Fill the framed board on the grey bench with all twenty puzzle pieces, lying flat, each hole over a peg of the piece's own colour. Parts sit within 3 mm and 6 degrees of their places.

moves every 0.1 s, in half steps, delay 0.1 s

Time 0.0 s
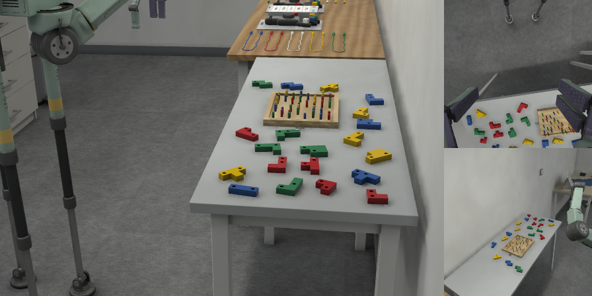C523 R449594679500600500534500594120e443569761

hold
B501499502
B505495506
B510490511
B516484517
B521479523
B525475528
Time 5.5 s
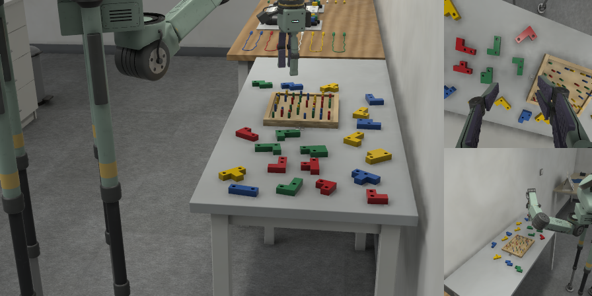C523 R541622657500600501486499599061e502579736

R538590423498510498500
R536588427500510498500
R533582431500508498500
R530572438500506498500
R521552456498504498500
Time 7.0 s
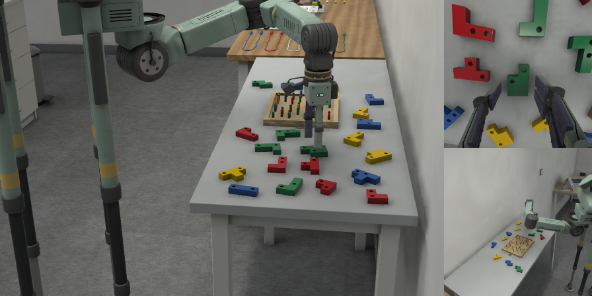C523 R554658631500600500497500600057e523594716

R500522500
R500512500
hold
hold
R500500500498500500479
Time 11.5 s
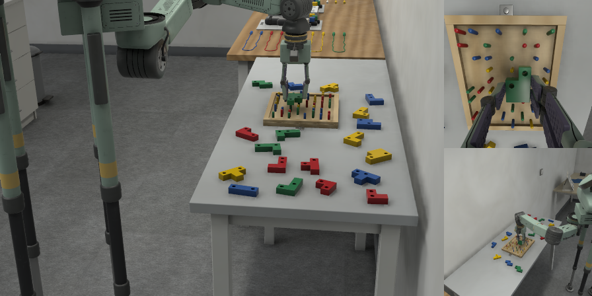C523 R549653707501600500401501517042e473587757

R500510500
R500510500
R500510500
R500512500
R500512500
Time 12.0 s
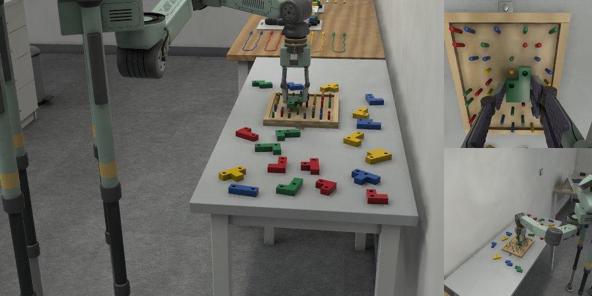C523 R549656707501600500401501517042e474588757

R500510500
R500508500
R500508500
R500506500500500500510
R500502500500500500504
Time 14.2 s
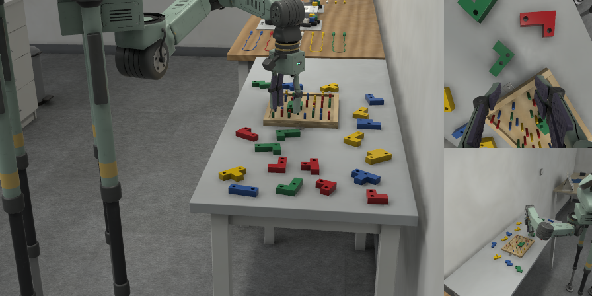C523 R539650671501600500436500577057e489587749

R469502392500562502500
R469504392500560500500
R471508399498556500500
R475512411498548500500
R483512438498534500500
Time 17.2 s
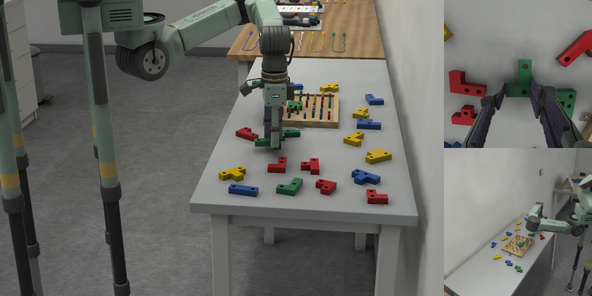C523 R528658636500600500499500600042e516592726

hold
hold
R501494506500492500500e491488508
R502488514500480500500
R504486524500462500500
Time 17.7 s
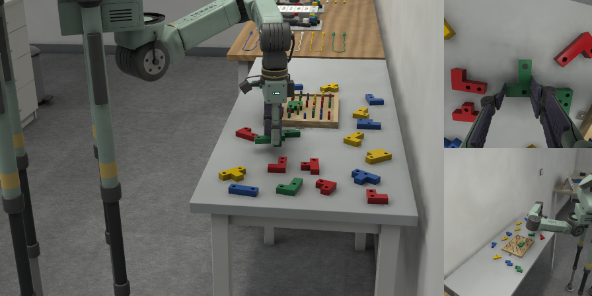C523 R529656637500600500495500600042e516591726

R504488534500446500500
R503492544500432500500e468490536
R504494548500426500500e471512542
R506494550500422500500e468508538
R506492550500420500500
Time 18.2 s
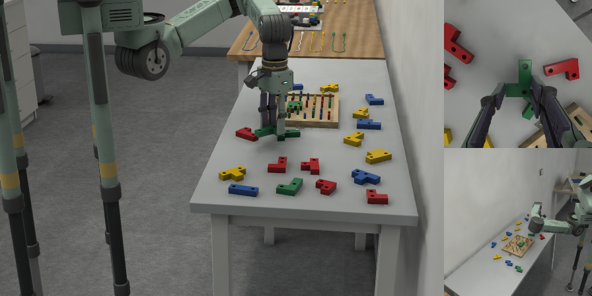C523 R530654647500600499442501582042e508588734

R504490548502420500500e461488533
R504488550502420502500e467508534
R504488550500420502500e463504533
R504488550500420500500e454486530
R504490550502422500500e461500531
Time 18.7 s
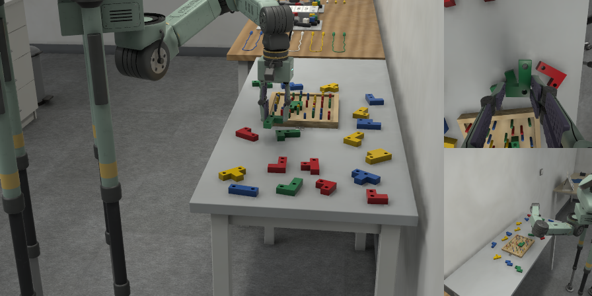C523 R531651659500600500404500529042e498588743

R506492550500420500500e465512530
R506496550500420500500e460502527
R504498550502422500500
R504500550502420500500e459492521
R506502550500420500500e466514524
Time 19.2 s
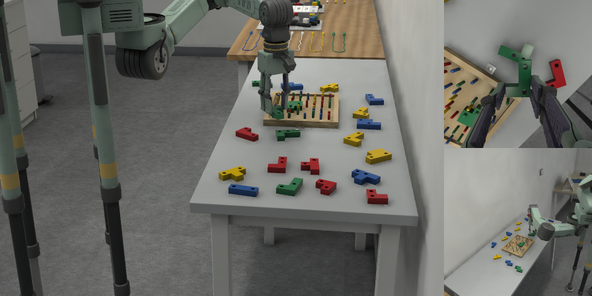C523 R532649673500600500413501451042e487587750

R506502550500420500500e463508522
R504502548500422500500e460494517
R504504546500426500500e461484511
R505510540500436500500
R503510530500454500500
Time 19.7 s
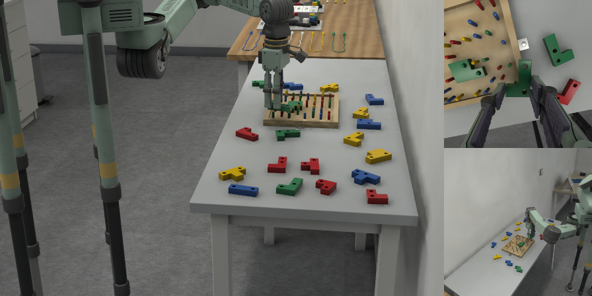C523 R534651686500600500465500406042e477587756

R501508518500472500500
R501504508500486500500
hold
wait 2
R500502498
R498506500
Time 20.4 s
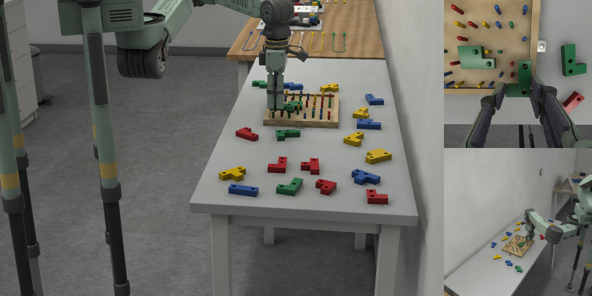C523 R534652689500600500483500401042e473585756

R498510500500500502500
R500510500
R500510500
R500510500
R500510500
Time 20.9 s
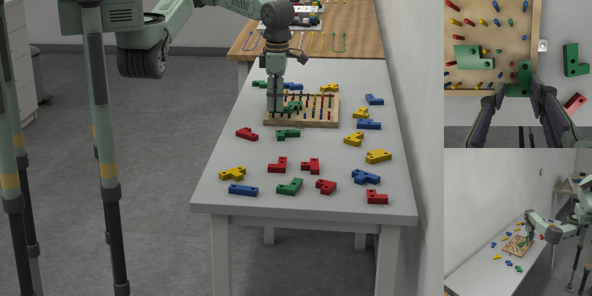C523 R534654689499600500483500401042e474586756

R500510500
R500510500
R500510500
R500512500
R500510500
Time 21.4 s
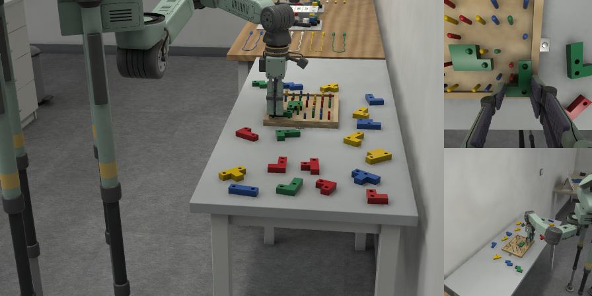C523 R534657689499600500483500401042e475587757

R500508500
R500506500
R500504500500500500510
R500502500500500500504
hold
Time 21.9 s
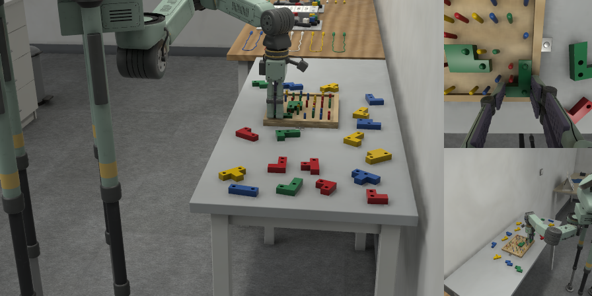C523 R534659689499600500483500401043e475588757

hold
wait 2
R500478500
R500460498
R498460490500506500500
R494476479500514500489
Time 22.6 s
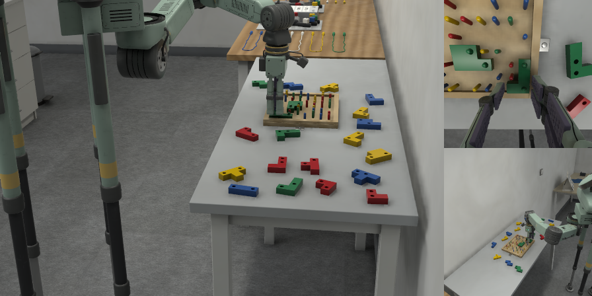C523 R534655689499600500483500401046e474586756

R489486457500524500500e534526496
R479490437500534500500e551536491
R460496422500544500500
R443500414500548500500
R429506417500546500500
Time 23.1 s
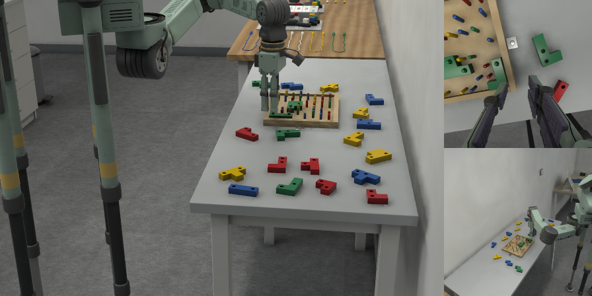C523 R529651677500600500459500409035e483589754

R427512429498540500500
R441512451498528500500
R460510468498518500500
R481506485
R495502495
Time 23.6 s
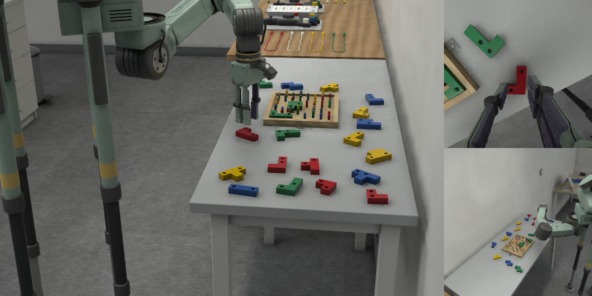C523 R513653660501600500433501426035e492589748

hold
hold
R500518502500502502500
R500536502
R500540500
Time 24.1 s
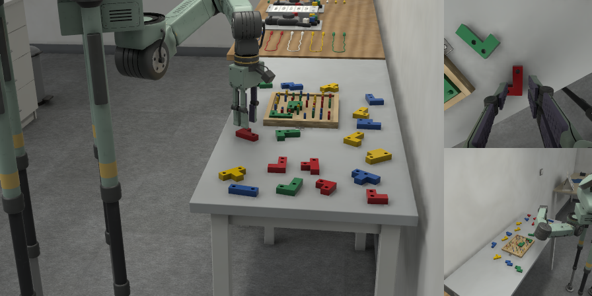C523 R513654660500600500432500427035e493589748

R500532500
R500522500
R502512500
hold
hold
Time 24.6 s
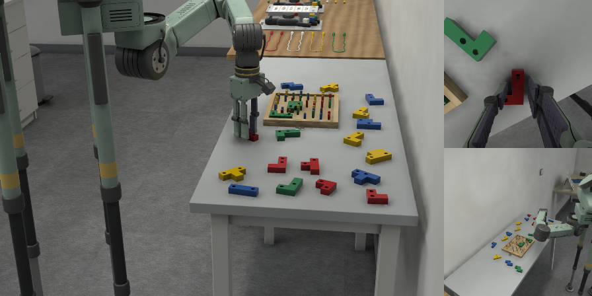C523 R513662660499600500432500427035e494592748

R500500500500500500479
hold
hold
hold
hold
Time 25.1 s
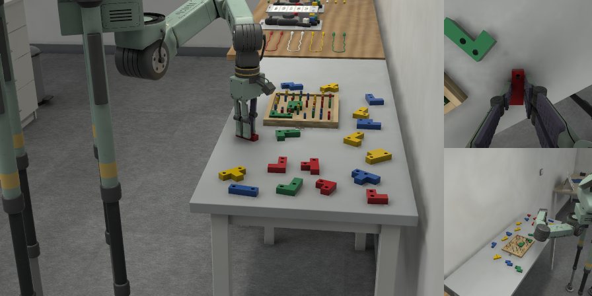C523 R513662660499600500432500427020e494592748

hold
R500496500
R500480500
R500466500
R498472500
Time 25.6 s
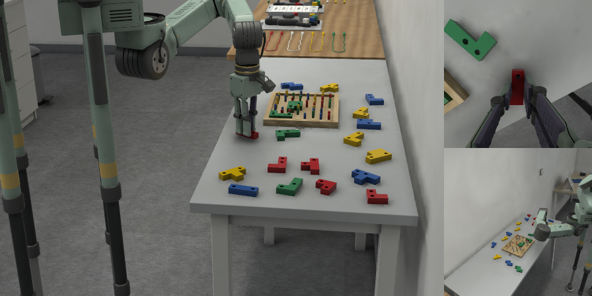C523 R513661660499600500431500427020e494591748

hold
hold
hold
R507494507500510500500
R513484516500522500500
R524468532500540500500
